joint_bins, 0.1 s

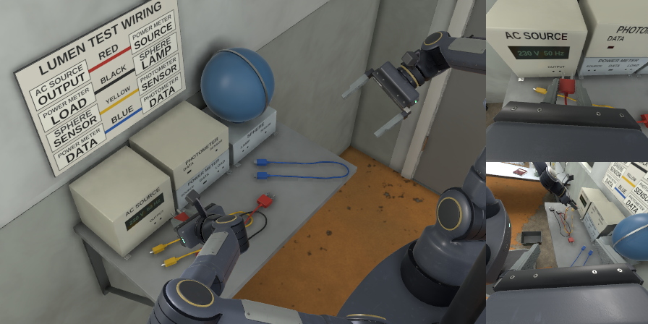R joints 33 -1 0 109 42 78 45, 378 -256 282, 32 79 -52, 94 -20 29, 110. L joints 33 50 48 116 37 -45 102, 586 149 91, 81 -11 -57, -13 -99 1, 31. Torso joints 526. Base. Camera -38 630 1138, 45 -50 -74, -75 -67 0

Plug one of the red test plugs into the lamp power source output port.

128 128 128 128 128 128 128 255 128 135 125 126 123 121 133 0 128 128 128 128
